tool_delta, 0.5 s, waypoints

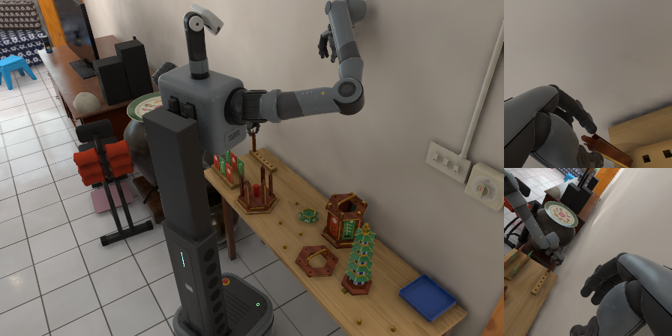R 271 595 1515, 1 100 0, -44 0 90, 38, tips 17 20 123, 26 74 125, 6 74 124, -13 40 67. L -47 1192 1956, 0 100 0, -65 0 -76, 13, tips 16 -26 124, 25 -67 125, 6 -44 75, -13 -40 67. Base. Camera 1345, -3 59 80, 100 4 0

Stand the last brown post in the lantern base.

R500500500500500500501t500500500i500500500m500499500r500500500 L500500502500500500492t501495500i500505500m500500500r500500500 B500500500
